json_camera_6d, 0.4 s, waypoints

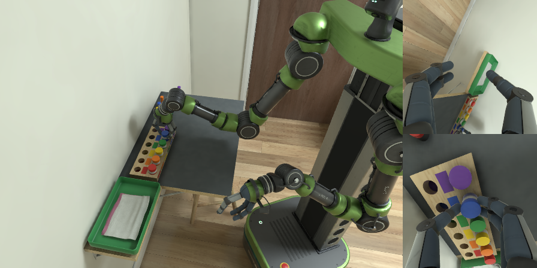R -175 -2 1426, 0 73 69, 92 27 -28, 27, tips 0 -22 145, 12 21 146, -12 21 147. L 91 265 1003, -67 67 32, -67 -35 -66, 60, tips 0 39 145, 12 -38 146, -12 -38 147. Base. Camera 1045, 0 -72 -69
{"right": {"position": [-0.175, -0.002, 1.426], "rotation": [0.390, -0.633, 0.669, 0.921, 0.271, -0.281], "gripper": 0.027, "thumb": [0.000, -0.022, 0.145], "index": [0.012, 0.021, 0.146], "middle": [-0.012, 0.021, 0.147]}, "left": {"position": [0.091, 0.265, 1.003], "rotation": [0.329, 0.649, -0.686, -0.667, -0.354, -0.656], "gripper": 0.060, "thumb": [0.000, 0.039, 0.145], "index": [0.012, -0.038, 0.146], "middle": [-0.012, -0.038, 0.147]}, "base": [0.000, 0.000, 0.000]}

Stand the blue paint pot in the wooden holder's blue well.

{"right": {"position": [-0.175, 0.004, 1.434], "rotation": [0.390, -0.633, 0.669, 0.921, 0.271, -0.281], "gripper": 0.011, "thumb": [0.000, -0.013, 0.143], "index": [0.012, 0.013, 0.143], "middle": [-0.012, 0.012, 0.144]}, "left": {"position": [0.091, 0.265, 1.003], "rotation": [0.329, 0.650, -0.685, -0.667, -0.354, -0.656], "gripper": 0.060, "thumb": [0.000, 0.039, 0.145], "index": [0.012, -0.038, 0.146], "middle": [-0.012, -0.038, 0.147]}, "base": [0.000, 0.000, 0.000]}
